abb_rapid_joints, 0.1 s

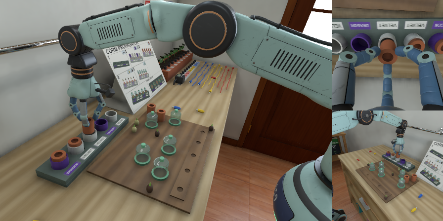R joints -1 63 39 0 71 -62, 683 7 103, -1 0 -100, 46 89 -1, 31, tips 0 -24 147, 21 12 146, -20 11 147. Torso joints 292. Base. Camera 279 454 481, 26 -83 -49, -93 -35 11
MoveAbsJ [-0.7,63.4,38.8,-0.2,71.4,-61.6], vmax, fine, tool0;
g_MoveTo 31.3;
Set_thumb [0.0,-23.7,146.7];
Set_index [21.0,11.8,145.9];
Set_middle [-20.1,11.5,146.6];
Set_torso [292.2];
Set_base [0.0,0.0,0.0];

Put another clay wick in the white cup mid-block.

MoveAbsJ [-0.7,64.2,38.9,-0.2,70.5,-61.6], vmax, fine, tool0;
g_MoveTo 16.8;
Set_thumb [0.0,-15.4,143.6];
Set_index [11.1,5.9,141.3];
Set_middle [-9.3,4.7,141.8];
